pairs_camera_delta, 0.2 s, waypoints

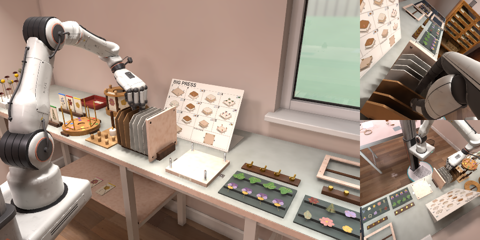R -199 -50 1326, 1 92 39, 81 22 -54, 3, tips 22 49 176, 23 84 178, 9 62 105, -14 57 94, -31 56 85. Base. Camera 664, -2 -92 -39

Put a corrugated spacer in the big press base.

position x=+0 y=+0 z=+0 grip=-3 thumb thumb_x=-1 thumb_y=+4 thumb_z=+0 index index_x=+0 index_y=-5 index_z=+0 middle middle_x=+0 middle_y=+0 middle_z=+0 ring ring_x=+0 ring_y=+0 ring_z=+0 little little_x=+1 little_y=+0 little_z=-1
